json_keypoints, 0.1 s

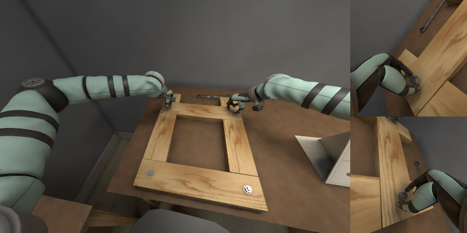R 617 -165 56, 0 -1 -100, 68 74 -1, 15, tips 13 20 104, 13 59 105, 6 37 62. L 608 147 57, 0 -1 -100, -99 14 0, 15, tips 13 -20 105, 13 -58 106, 5 -36 62. Base. Camera 171 17 461, 66 16 -74, 19 -98 -3
{"right": {"points": [616.9, -163.0, 175.8, 605.1, -177.3, 56.0, 628.5, -151.8, 55.6], "thumb": [13.1, 20.4, 104.3], "index": [13.2, 58.7, 105.4], "middle": [5.6, 36.6, 62.0]}, "left": {"points": [608.3, 148.6, 176.9, 590.6, 149.4, 56.9, 624.8, 144.7, 56.8], "thumb": [13.1, -20.2, 104.6], "index": [13.1, -58.4, 105.7], "middle": [5.2, -36.3, 62.3]}, "base": [0.0, 0.0, 0.000]}

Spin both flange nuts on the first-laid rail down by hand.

{"right": {"points": [616.9, -162.9, 175.3, 611.3, -179.4, 55.3, 622.2, -146.8, 55.2], "thumb": [13.2, 21.0, 104.3], "index": [13.2, 58.5, 105.4], "middle": [5.6, 36.6, 62.2]}, "left": {"points": [608.8, 148.1, 176.9, 591.7, 142.6, 57.0, 625.0, 152.2, 56.8], "thumb": [12.9, -20.4, 104.6], "index": [13.0, -58.3, 105.7], "middle": [5.2, -36.4, 62.5]}, "base": [0.1, 0.1, 0.000]}
